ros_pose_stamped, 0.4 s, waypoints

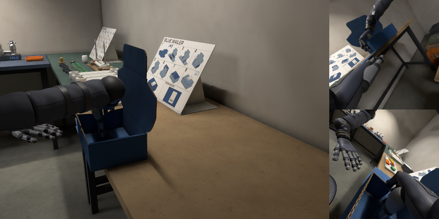R 411 -94 832, 1 30 -95, 4 95 30, 51, tips 15 -13 123, 20 48 124, 4 58 125, -12 53 119, -28 52 110. L 214 17 720, 37 -27 -89, -72 53 -45, 30, tips 56 -104 74, 27 -143 97, 4 -153 102, -18 -145 97, -40 -123 85. Base. Camera 248 -892 1170, 43 84 -34, 89 -45 1
right_pose: {position: {x: 0.4106, y: -0.0945, z: 0.8320}, orientation: {x: 0.021, y: 0.988, z: 0.152, w: 0.004}}
right_gripper: {position: 0.0506}
right_thumb: {thumb_x: 0.0154, thumb_y: -0.0128, thumb_z: 0.1228}
right_index: {index_x: 0.0202, index_y: 0.0475, index_z: 0.1239}
right_middle: {middle_x: 0.0042, middle_y: 0.0580, middle_z: 0.1247}
right_ring: {ring_x: -0.0120, ring_y: 0.0530, ring_z: 0.1190}
right_little: {little_x: -0.0284, little_y: 0.0516, little_z: 0.1100}
left_pose: {position: {x: 0.2142, y: 0.0172, z: 0.7196}, orientation: {x: -0.438, y: 0.868, z: -0.208, w: 0.106}}
left_gripper: {position: 0.0295}
left_thumb: {thumb_x: 0.0558, thumb_y: -0.1037, thumb_z: 0.0741}
left_index: {index_x: 0.0267, index_y: -0.1434, index_z: 0.0968}
left_middle: {middle_x: 0.0038, middle_y: -0.1529, middle_z: 0.1016}
left_ring: {ring_x: -0.0177, ring_y: -0.1448, ring_z: 0.0974}
left_little: {little_x: -0.0397, little_y: -0.1228, little_z: 0.0850}
base: {forward: 0.0000, left: 0.0000, turn_left: 0.000}

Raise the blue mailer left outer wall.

right_pose: {position: {x: 0.4094, y: -0.1031, z: 0.8372}, orientation: {x: 0.022, y: 0.961, z: 0.276, w: 0.007}}
right_gripper: {position: 0.0496}
right_thumb: {thumb_x: 0.0152, thumb_y: -0.0120, thumb_z: 0.1235}
right_index: {index_x: 0.0202, index_y: 0.0467, index_z: 0.1236}
right_middle: {middle_x: 0.0042, middle_y: 0.0579, middle_z: 0.1247}
right_ring: {ring_x: -0.0120, ring_y: 0.0528, ring_z: 0.1189}
right_little: {little_x: -0.0279, little_y: 0.0506, little_z: 0.1096}
left_pose: {position: {x: 0.2761, y: 0.0225, z: 0.7234}, orientation: {x: -0.395, y: 0.889, z: -0.212, w: 0.096}}
left_gripper: {position: 0.0291}
left_thumb: {thumb_x: 0.0563, thumb_y: -0.1040, thumb_z: 0.0743}
left_index: {index_x: 0.0267, index_y: -0.1431, index_z: 0.0971}
left_middle: {middle_x: 0.0041, middle_y: -0.1536, middle_z: 0.1020}
left_ring: {ring_x: -0.0177, ring_y: -0.1447, ring_z: 0.0971}
left_little: {little_x: -0.0397, little_y: -0.1230, little_z: 0.0847}
base: {forward: 0.0001, left: 0.0000, turn_left: 0.000}
